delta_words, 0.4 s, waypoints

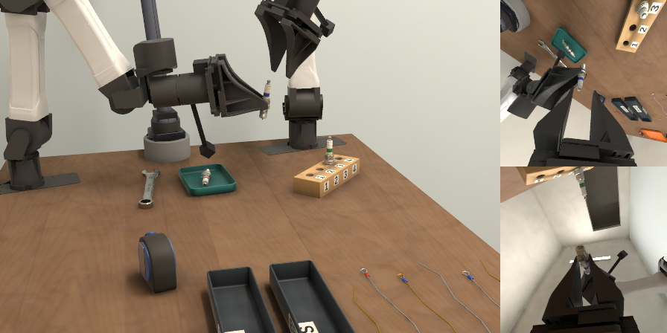R 14 275 1167, 100 -9 -2, 2 -9 100, 18. L 55 212 1174, -48 85 -22, 69 21 -69, 34. Camera 1234, -1 32 95, 100 3 0

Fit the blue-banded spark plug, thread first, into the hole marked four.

R close 10 L left 5 up 7 near 2 tipnear 2 cw 2 tipleft 1
